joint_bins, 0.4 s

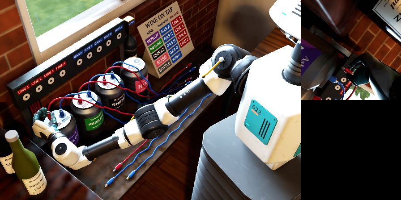R joints 36 19 31 -79 -68 22, 489 -600 243, -53 -85 -6, 85 -53 -2, 10, tips 16 37 124, 20 62 126, 4 61 126, -12 55 122, -27 56 109. Torso joints 452. Base. Camera 608 303 1187, -38 -58 -72, -85 53 1

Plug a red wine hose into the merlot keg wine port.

128 128 128 128 128 128 0 128 128 128 128 128 128 128 128 128 128 128 128 128 128 128 128 128 128 128
